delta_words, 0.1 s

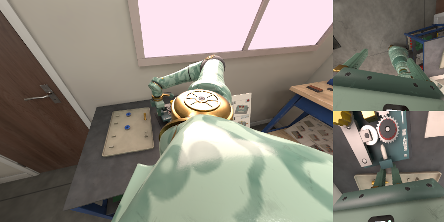R -51 514 544, 1 100 1, 36 0 -93, 17. L -494 168 -293, 0 100 0, 27 0 96, 110. Base. Head -74 42. Camera 592, 0 67 74, 100 0 0

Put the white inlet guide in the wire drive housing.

R right 3 down 2 away 1 tipaway 0 open 12 L right 1 up 1 away 1 B500500500
